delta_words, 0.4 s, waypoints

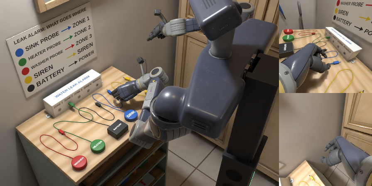R 35 847 1350, -66 72 20, 29 0 96, 12, tips 15 27 124, 15 66 125, 6 44 74, -10 40 66, -22 39 60. L -129 1021 1143, -51 69 52, 76 8 64, 13, tips 15 -27 125, 16 -66 125, 6 -44 74, -10 -40 66, -22 -39 60. Base. Camera 1072, -1 67 74, 100 2 0

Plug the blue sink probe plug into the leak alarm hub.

R right 1 away 1 open 1t500500500i500501500m500500500r500500500l500500500 L left 31 down 26 away 33 tipaway 1 cw 1 tipleft 1 close 1t500500500i500500500m500500500r500500500l500500500 B500500500
